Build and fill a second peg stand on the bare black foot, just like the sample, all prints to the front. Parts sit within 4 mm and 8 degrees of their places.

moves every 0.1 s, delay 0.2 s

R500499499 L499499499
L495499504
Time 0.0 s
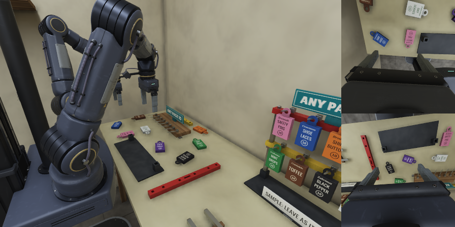C522 R473569438500600500452500588110e468489362 L415587514500600500548500412110e369485468

R499500499 L487498512
L479498520
L473498526
L470498529
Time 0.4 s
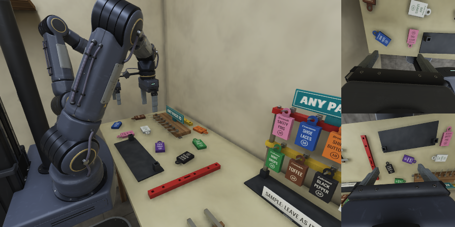C522 R473569438500600500452500588110e468489362 L410587520500600500548500412110e369485469

L470498530
L474498526
L479499520
L488499511
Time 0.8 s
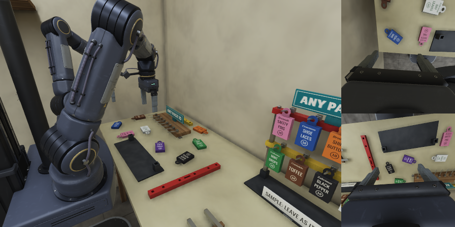C522 R473569438500600500452500588110e468489362 L397586534500600499548499412110e370486472

R500499498
hold
L500499498
hold
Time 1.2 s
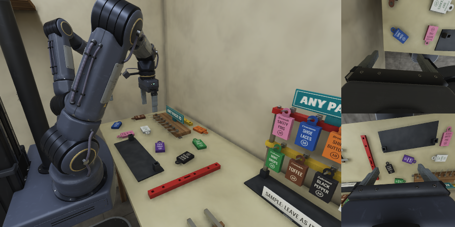C522 R473569438500600500452500588110e468489362 L395586536500600500548500412110e371487474

hold
hold
L499498498
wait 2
L500499498
hold
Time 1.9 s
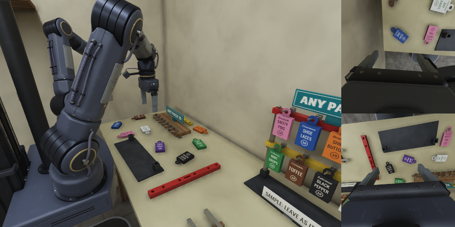C522 R473569438500600500452500588110e468489362 L394586536500600500548500412110e371486473

B499499500
B491496500
B479491500
B466485501
B455479501
B450477501
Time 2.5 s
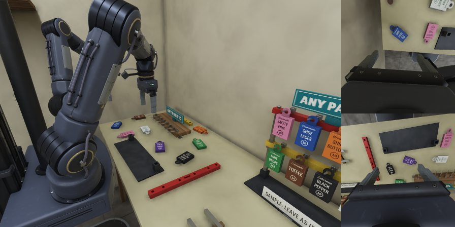C522 R467569431500600499452500588110e462489354 L389586528500600499548500412110e365486465

B450477501
B454479501
B461482501
B473488501
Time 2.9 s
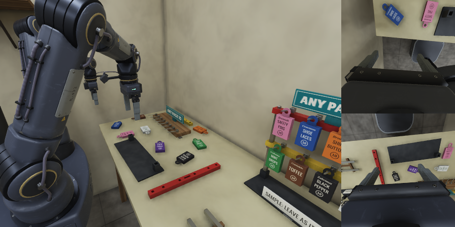C522 R453569412500600500452500588110e448489336 L374586509500600500548500412110e351486447

B488495500
hold
hold
hold
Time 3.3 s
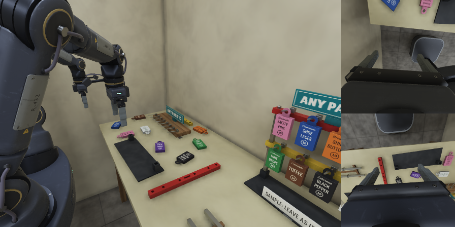C522 R448568405500600500452500588110e443489330 L369586502500600500548500412110e346486440

hold
R507506488501504503500
R517513478501509506460
R526518469502513508460
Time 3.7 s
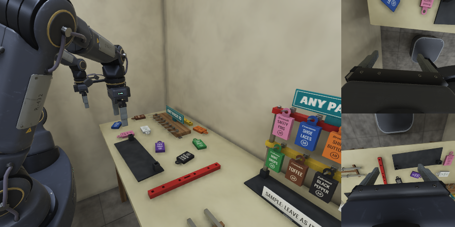C522 R448569405500600500452500588110e444489329 L369586503500600500548500412110e346486441

R529519465502515510460
R530520464502515510500
R531520465502515509500
R530520465501515509460
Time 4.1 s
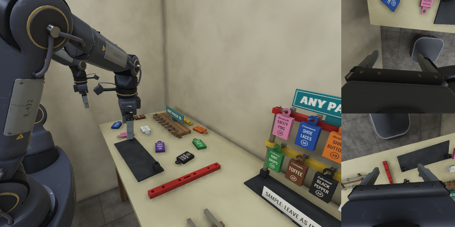C522 R460577392487599504471492595103e447490318 L369586503500600500548500412110e346486441

R531519464501516509460
R532519464502516509462
R532519464502516509500
R532518464501516509500
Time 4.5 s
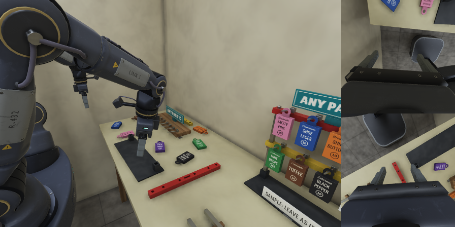C522 R473586376475596511496487599057e451493311 L369586503500600500548500412110e346486441

R531518465501515509500
R532518465502516509500
R533518464502516509500e520519485
R532517464502516508500
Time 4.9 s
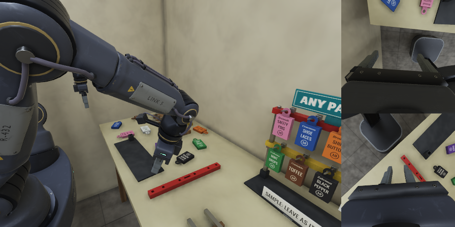C522 R489595359464590523525486596032e458499306 L369586503500600500548500412110e346486441

R532517464502517508500
R531517464502516508500
R531518464502516508500
R531518465502516508500
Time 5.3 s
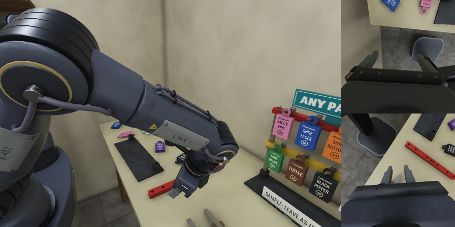C522 R503603343460585535549487586032e466508300 L370586503500600500548500412110e346486441

R532519465502517508500
R530520466502516508500
R530522466502516508500
R527526470502516507500
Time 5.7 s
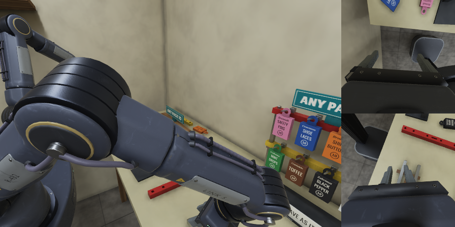C522 R515610330460579547568492573032e475523294 L370586503500600500548500412110e346486441

R523530475502517507500
R512528489502514506500
R503525501502510504500
R499513505501505501500
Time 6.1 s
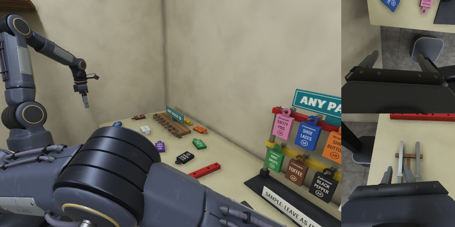C522 R526622317464572559584498554032e480540289 L370586503500600500548500412110e346486441

R498503503500502500500
R499499500
hold
hold
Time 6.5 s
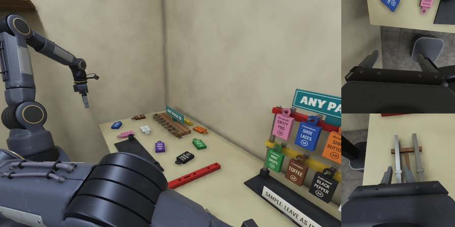C522 R526627319466571562588500548032e481542289 L370586503500600500548500412110e346486441

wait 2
R498498500
hold
R499499500
hold
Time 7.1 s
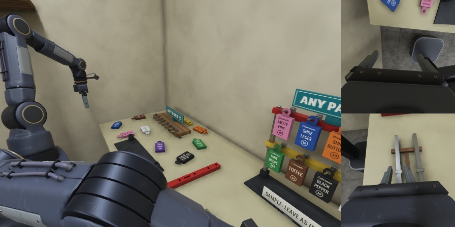C522 R526627319466571562588500548032e481542289 L370586503500600500548500412110e346486441

hold
R496505506
R493511511
R491514514
R491514514
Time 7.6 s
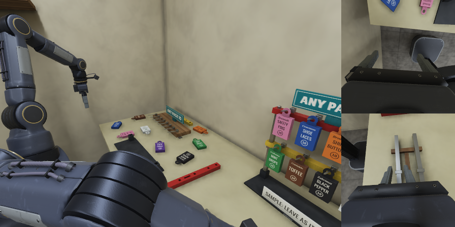C522 R525630321466571562588500548032e481542289 L370586503500600500548500412110e346486441

R492513513
R493512511
R495507506
hold
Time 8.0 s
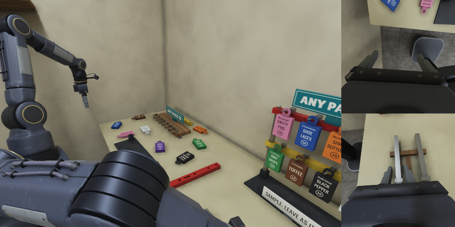C522 R521636327466571562588500548032e482543291 L370586503500600500548500412110e346486441

hold
R499499500500501501468
hold
R500499500500500500500
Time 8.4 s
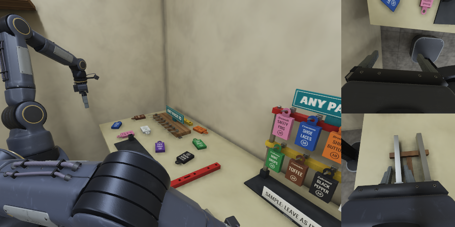C522 R521636328466571562588501547032e482543291 L370586503500600500548500412110e346486441

hold
hold
hold
hold
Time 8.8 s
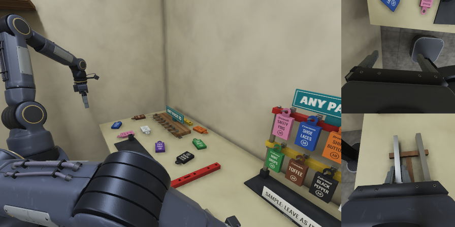C522 R521636328466571562588500548014e482543291 L370586503500600500548500412110e346486441

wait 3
R499486499
R498472501500499499500
R495464508497496496500e489466503
R490463517493493493500
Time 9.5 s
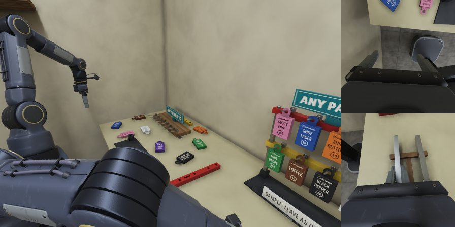C522 R521629328466571561587500548014e480539291 L370586503500600500548500412110e346486441

R483470529492492490500
R478479539492491490500
R476487543492490490500
R476491543492489490500
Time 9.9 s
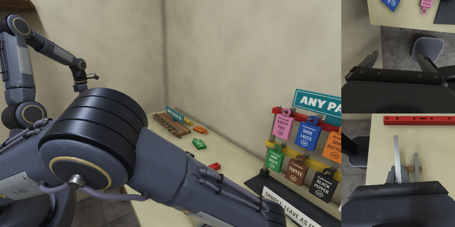C522 R515619340470581550581495558014e474520298 L369586503500600500548500412110e346486441

R474492544493489490500
R474493544493489490500
R475494542494489490500
R475494544494488489500
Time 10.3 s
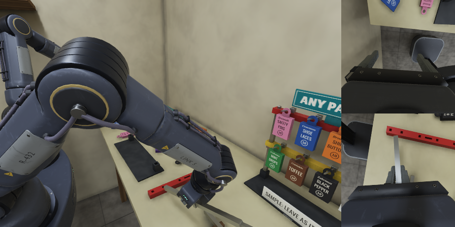C522 R503615362476591533568491573014e469509310 L370586503500600500548500412110e346486441

R475493543494488489500
R474492543495488490500
R474492543495488490500e486490532
R474492543496488489500e485492533
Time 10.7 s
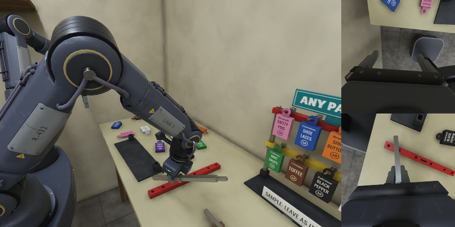C522 R494613379485596523554489584014e463503324 L369586503500600500548500412110e346486441

R474491543496487489500e482492534
R473490544496487489500
R475490542497487489500
R474489543498487488500
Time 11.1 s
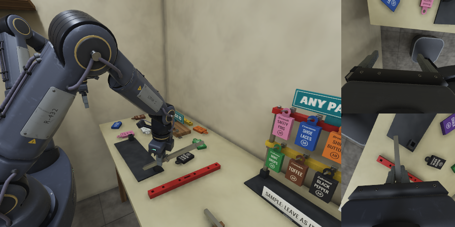C522 R483610398497599514534488593014e456499339 L369586503500600500548500412110e346486440

R473489543498487488500
R473489542499487489500
R473488542499487488500
R474488542499487488500
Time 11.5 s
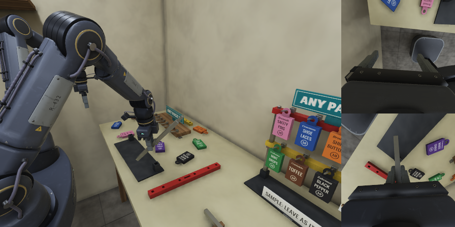C522 R470605420514598511510487599014e445497354 L369586503500600500548500412110e346486440

R473487543500487488500
R473488542500487488500
R472488542500487487500
R471488543501487487500e470509525
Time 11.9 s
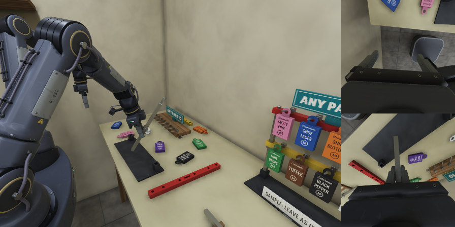C522 R461600437527595514491488599014e432499367 L369586503500600500548500412110e346486440

R472488542502487487500e471511523
R471488543502487486500e469513523
R470490544502488486500
R469493544503488486500
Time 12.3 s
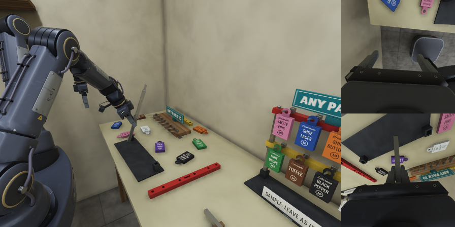C522 R447595460544587523467492594014e418503377 L369586503500600500548500412110e346486440

R470498542503488486500
R472503539503489486500
R480511529503491488500
R488517517503493490500
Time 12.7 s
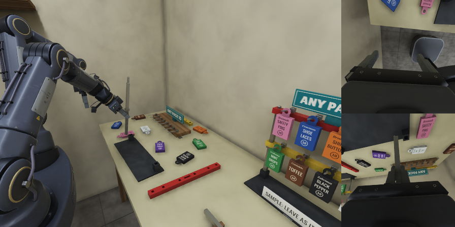C522 R436595476555577532453497588014e404513388 L369586503500600500548500412110e346486440

R495512506
hold
hold
R500499499
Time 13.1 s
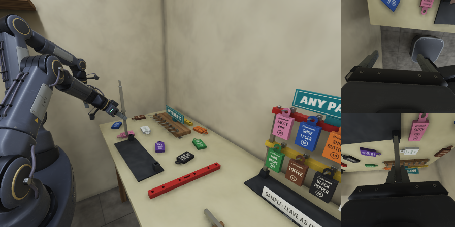C522 R433600481560571537447500585014e398519391 L369586503500600500548500412110e346486440

R500499499
hold
hold
R500498498
R501499497
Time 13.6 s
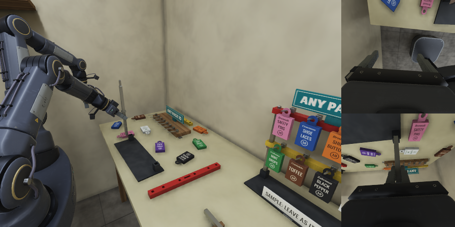C522 R433600481560571537447500585014e398519391 L369586503500600500548500412110e346486440

hold
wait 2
R500498499
R502499500
R504499502
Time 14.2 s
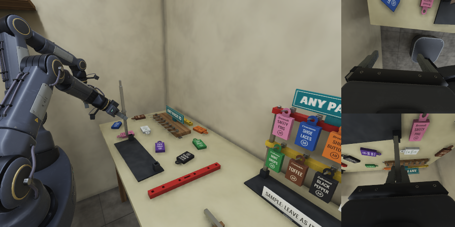C522 R433600481560571537447500585014e398519391 L369586503500600500548500412110e346486440

R505500502
R505500502
R504499502
R504499502500499500500
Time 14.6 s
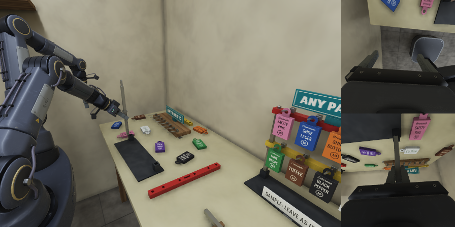C522 R435601482560571537447500585014e400520392 L369586503500600500548500412110e346486440

R504499502
R504500502
R504500501
R502501500
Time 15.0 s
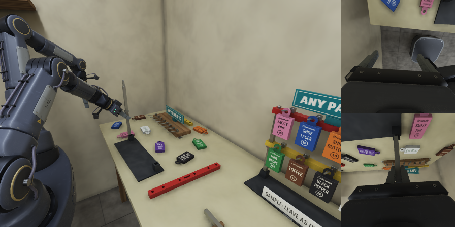C522 R437601484559571538446500584014e401521393 L369586503500600500548500412110e346486440

R500503499
R499504499
R499504499
R500504499
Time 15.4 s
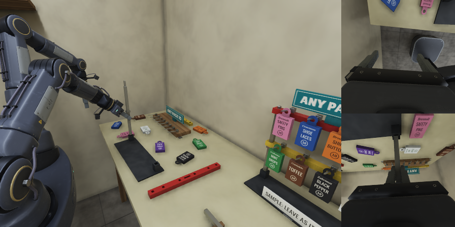C522 R438602484559571538446500584014e402522393 L369586503500600500548500412110e346486440

R500504498
R500504498
R499504498
R499504498
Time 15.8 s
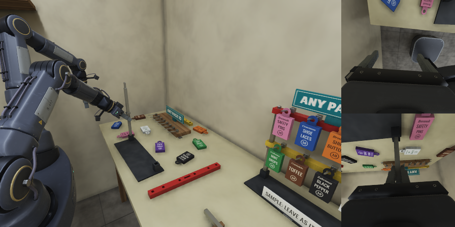C522 R438604484559571538446500584014e401523394 L369586503500600500548500412110e346486440

R499504498
R499504499
R499504499
R500504498
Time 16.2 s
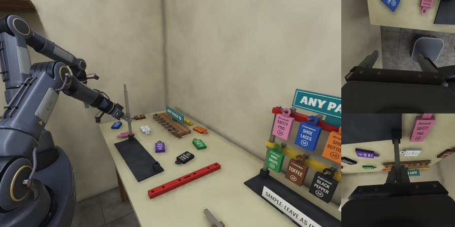C522 R438607484560571538446500584014e401525395 L369586503500600500548500412110e346486440

R500504498
R499504498
R499504498
R499504498
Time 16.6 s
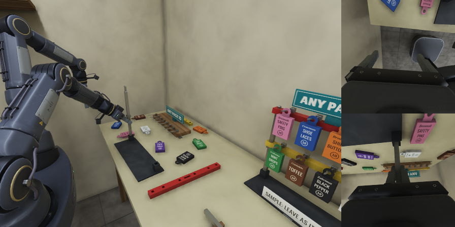C522 R438609484559571538446500584014e401526395 L369586503500600500548500412110e346486440

R499504499
hold
R500499498
R500499498
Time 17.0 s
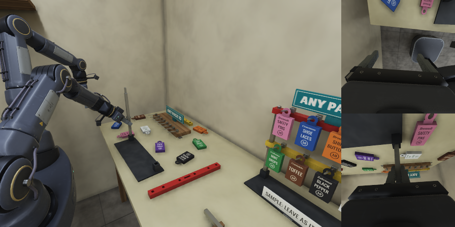C522 R438611484560571538446500584014e400527396 L369586503500600500548500412110e346486440

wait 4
R499499499500500500515
hold
hold
hold
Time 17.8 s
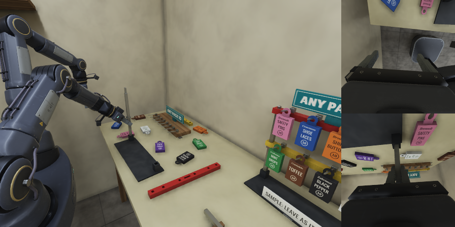C522 R438611484560571538446500584014e400527396 L369586503500600500548500412110e346486440

R500499498
hold
hold
hold
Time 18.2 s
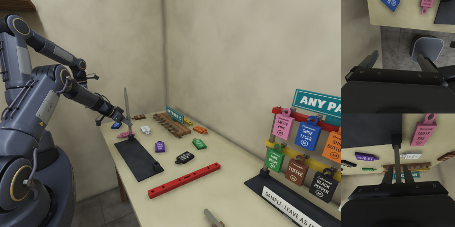C522 R438611484559571538446500584029e400527396 L369586503500600500548500412110e346486440

R492489494
R485479487500501501500
R485476477499504504500
R494480469498507508503
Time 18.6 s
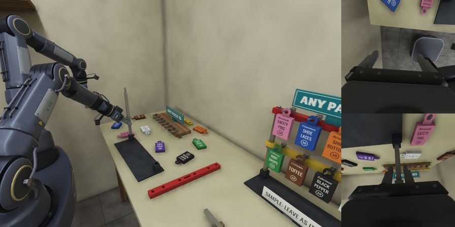C522 R435606482559571538447499585029e398522393 L369586503500600500548500412110e346486440

R510487461498510512500
R524496456498512513500
R532502454498513513500
R534505456499513513500
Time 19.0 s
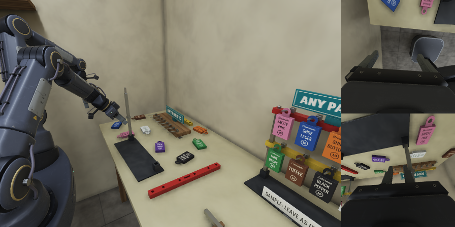C522 R439601464551582527462493592032e405510385 L370586503500600500548500412110e346486440

R535506457499513513500
R535507457499512513500
R535507459500512512500
R536508459500513512500
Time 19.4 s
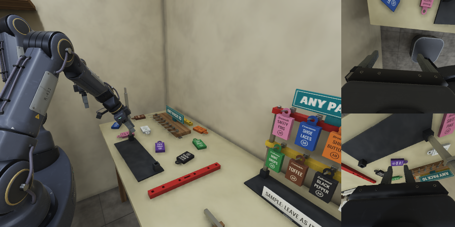C522 R452604448540590519479489597032e420502376 L369586503500600500548500412110e346486440

R536508459500513512500e541496477
R536508459501512511500e541498475
R534507461501512511500
R534507461501512511500
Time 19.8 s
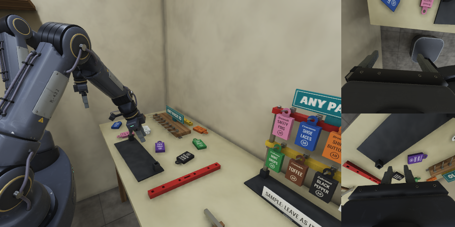C522 R470608428525596514502485599032e436500365 L369586503500600500548500412110e346486440

R534507461502512510500
R534507461503512510500
R533506461503512511500
R534506460503512511500
